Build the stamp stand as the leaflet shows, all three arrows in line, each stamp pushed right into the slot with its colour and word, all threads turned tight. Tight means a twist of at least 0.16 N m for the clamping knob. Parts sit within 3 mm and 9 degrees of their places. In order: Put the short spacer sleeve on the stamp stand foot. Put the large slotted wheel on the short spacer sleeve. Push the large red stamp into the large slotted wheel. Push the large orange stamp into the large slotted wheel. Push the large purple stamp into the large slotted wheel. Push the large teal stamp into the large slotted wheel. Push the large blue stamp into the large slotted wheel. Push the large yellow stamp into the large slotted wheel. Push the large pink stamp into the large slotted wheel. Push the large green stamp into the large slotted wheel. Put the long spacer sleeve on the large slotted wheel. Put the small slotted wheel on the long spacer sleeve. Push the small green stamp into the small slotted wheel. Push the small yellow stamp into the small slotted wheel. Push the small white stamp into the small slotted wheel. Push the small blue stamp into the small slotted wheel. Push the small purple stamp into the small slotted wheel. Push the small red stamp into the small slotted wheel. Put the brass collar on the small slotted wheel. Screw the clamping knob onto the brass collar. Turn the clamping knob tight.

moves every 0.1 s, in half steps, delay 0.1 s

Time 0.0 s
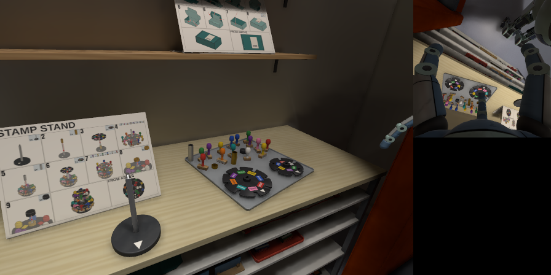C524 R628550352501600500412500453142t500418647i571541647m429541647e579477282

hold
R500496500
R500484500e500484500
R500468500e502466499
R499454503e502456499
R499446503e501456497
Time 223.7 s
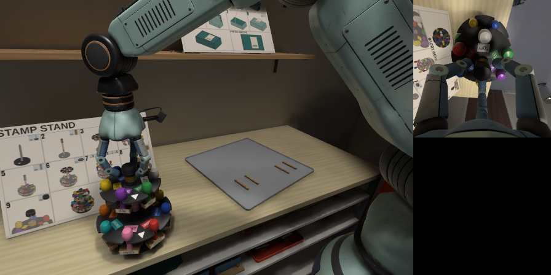C524 R453565353501600501522501403044t500470647i526515647m474515646e530469333

R499500498500414500500
R500500500500434500500
R501500502500462500500
hold
hold
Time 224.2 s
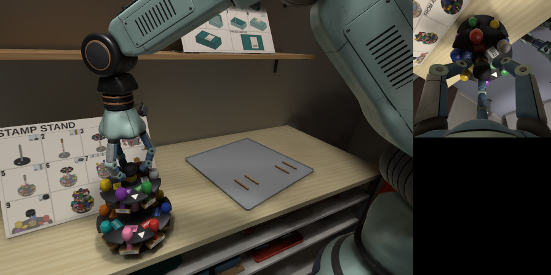C524 R453565353500600502574501432044t500470647i526515647m474515646e530469333

R500500500500500500500t500506500i496497500m505497501
Rm508495501
Rt500506500i495497500m504497500
Rt500505500i495498500m505497500
Rt500503499i498499499m505497498
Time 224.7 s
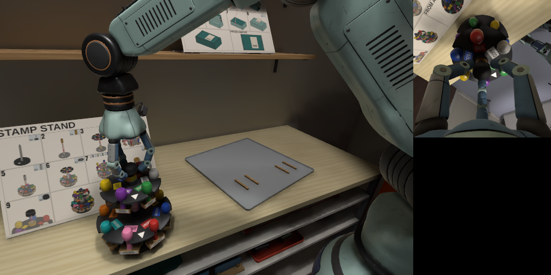C524 R453565353500600502574501433033t500476647i521512647m478512647e530469333

Rt500506497i494497497m510494496
Rt500509496i490494495m513492494
Rt500510496i490494495m514492493
R500500500500504500500t500510496i490494495
R500500500500528500500m514492493
R500500500500556500500
R502500499502582499500m513491494
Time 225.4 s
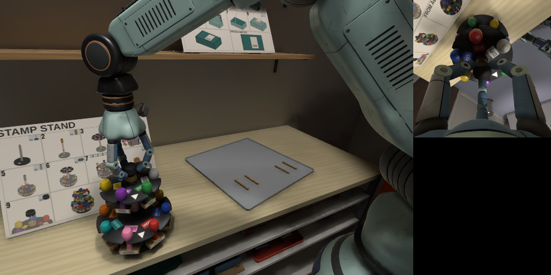C524 R453565353500600502563501422029t500477647i520511646m481512647e530469333

R502500499502598499500
R501500502501606502500t500511495i488495495m513490493
R503500501501608502500t500512495i486494494m515489492
R502500499502608499500t500513494i485492493m517488491
R500500500502608499500t500514494i485491492m518487490
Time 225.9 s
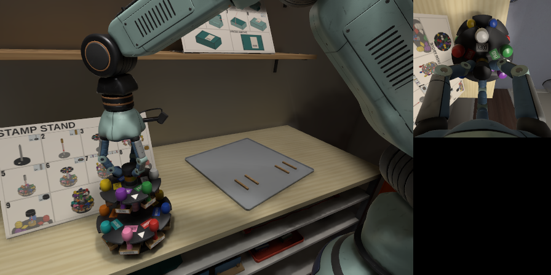C524 R453565353501600502473502404029t500478646i519511646m480512647e530470333

R500500500501608502500
R502498499501608502500m518488490
R502498499501608502500
R502500499502608499500
R502500499500610500500
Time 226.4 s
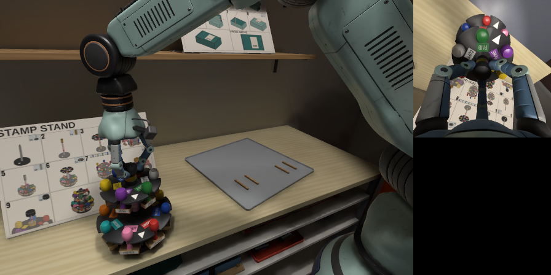C524 R453565353501600502404502473029t500478646i519511645m480512647e530470333

R502500499501608502500
R502498499503608501500
R502498499502608499500
R500500500501608502500
R500500500501610502500
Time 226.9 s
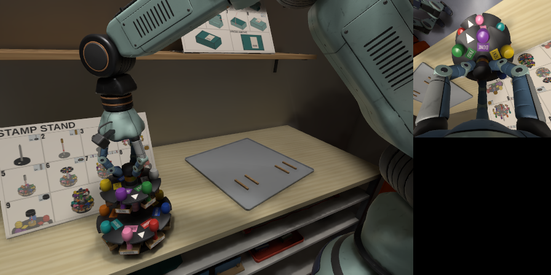C524 R453565353502600502428500569029t500478646i519511645m481512647e530470333

R502498499501608502500i484492493m518487490
R500500500502608499500
R500500500502608499500
R500500500503610501500
R500500500503610501500
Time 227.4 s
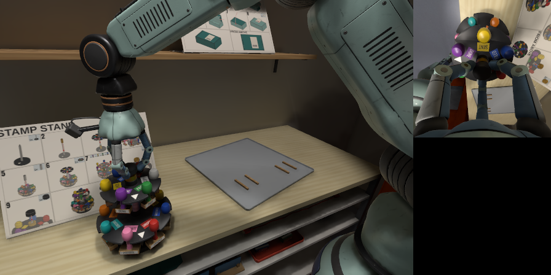C524 R453565353502600501522498598029t500478646i519511646m481512647e530470333

R500500500501606502500
R500500500501590502500
R500500500502570499500
R500500500502538499500t500512495i487494494m515488492
R500500500500512500500t500509496i489495496m512489494
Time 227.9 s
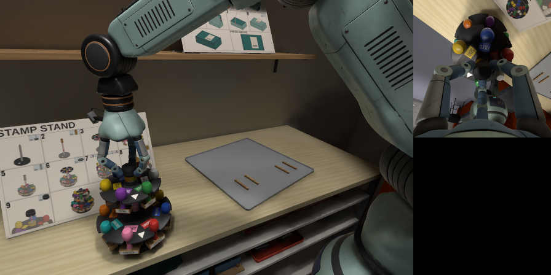C524 R453565353501600501586498551029t500478646i519511646m480512647e530470333

hold
Rt500510496
Rt500508497i492496497m510492495
Rt500503499i497499499m504498499
Rt500499500i501501500m499501500
Rt500497500i503502500m497501500
Rt500495500i504502500m496502500
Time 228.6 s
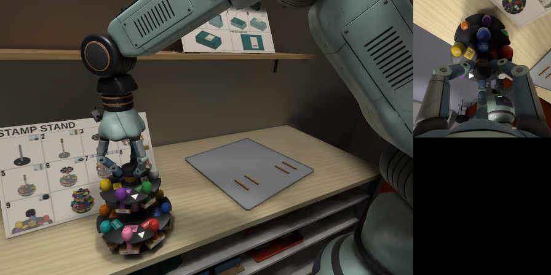C524 R453565353501600501587498549033t500476647i521512646m478513647e530470333

Rt500494500i506503500m494503499
Rt500496500i504502500m496502499
Rm498501500
R500500500500496500500
R500500500500472500500
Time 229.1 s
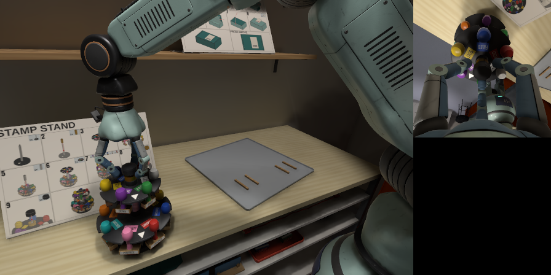C524 R453565353501600501587498550044t500470647i526515646m473515647e530470333

R500498500500444500500
R500498500500420500500
R500500500499402498500
R500500500497394499500
R500500500497390499500
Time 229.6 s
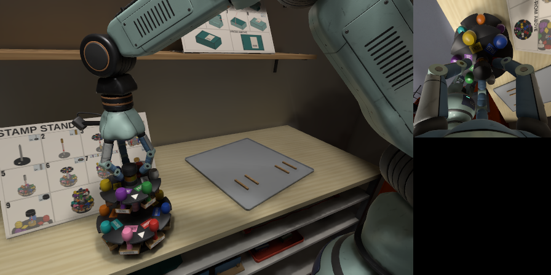C524 R453565353501600501527498596044t500470647i526515646m473515647e530470333

R501500502499390498500
R500500500499390498500
R500500500499392498500
R500500500497392499500
R500498500497390499500
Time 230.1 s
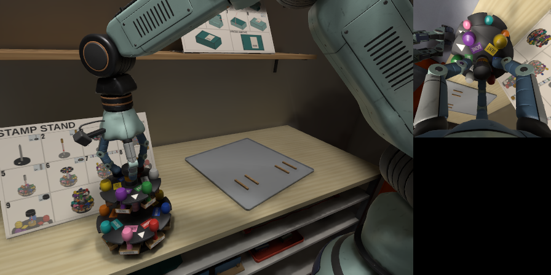C524 R453565353502600502431500572044t500470647i526515646m473515647e530470333

R500498500500392500500
R502500499500392500500
R502500499499390498500
R498500501499392498500
R498500501499390498500
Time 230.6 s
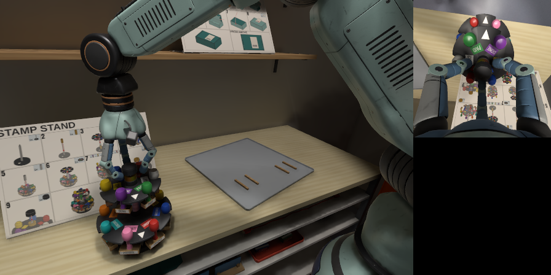C524 R453565353501600502403502477044t500470647i526515646m473515647e530470332

R500500500499390498500
R500498500499392498500
R500498500499392498500
R500500500499392498500
R500500500499392498500
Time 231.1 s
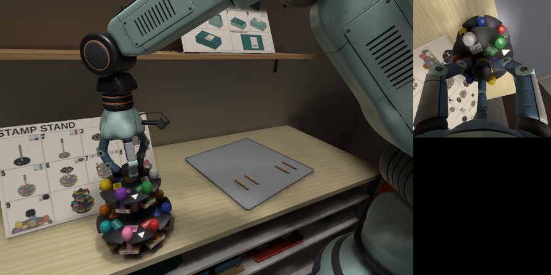C524 R453565353501600503471503404044t500470647i526515646m473515647e530469332

R500500500499392498500
R500500500498392501500
R500500500498396501500
R500498500499410498500
R500500500499430498500
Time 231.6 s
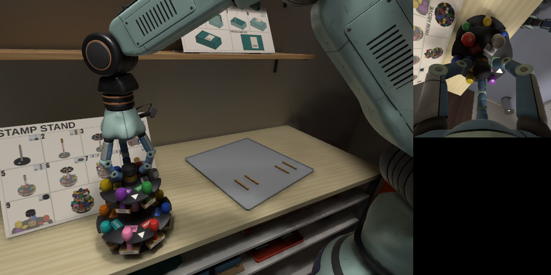C524 R453564353500600502562501422044t500470647i526515646m473515647e530469333

R500500500500462500500
R500500500500488500500
hold
Rt500505500i496497500m505497499
Ri492495500
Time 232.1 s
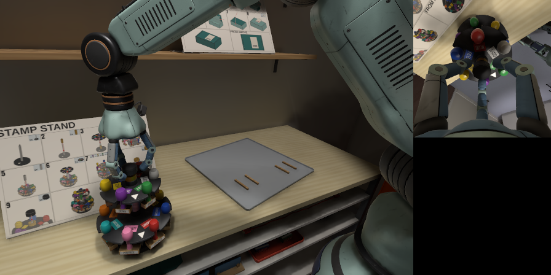C524 R453565353501600502575501434042t500471647i525515646m474515647e530469333

Rt500505500i496498500m505497500
Rt500505500i496498500m504498500
Ri500501500m504498500
Rt500502499i496498499m503498499
Rt500506497i491495496m507496496
Rt500509496i486492494m512493494
R500500500500504500500i487493494
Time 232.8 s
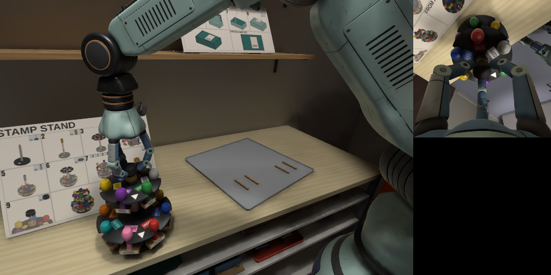C524 R453565353501600502575501434030t500477646i520511646m480511646e530469333

R500500500501528502500t500509496
R500500500501556502500
R500498500500582500500m510494495
R500498500500600500500
R500500500501606502500t500509496m511493494
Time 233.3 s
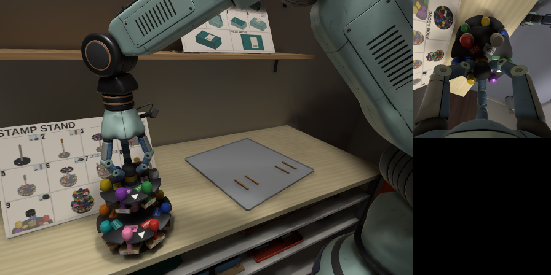C524 R453565353501600502525502403029t500477646i520511646m481512646e530469333

R500500500503606501500t500511496i485492493m513492494
R500498500503610501500t500512495i484491492m515491493
R500498500501608502500i483491492m516490492
R500500500501610502500
R500500500501610502500m515490492
